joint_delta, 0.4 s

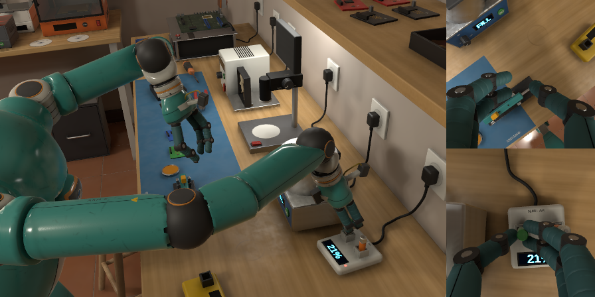R joints 111 42 -76 52 -98 70 -61, 751 -154 71, 37 4 -93, 12 -99 0, 5, tips 0 -12 145, 12 12 146, -12 9 147. L joints 114 51 -53 116 -91 95 -38, 458 16 204, 28 -23 -93, -63 -78 0, 21, tips 0 20 146, 12 -19 147, -12 -18 146. Torso joints 394. Camera 389 -846 747, 12 84 -53, 98 -19 -7

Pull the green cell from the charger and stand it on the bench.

R528507507497511530494495t500504498i500497499m500498499 L500500500500500500500501t500499500i500500500m500500500
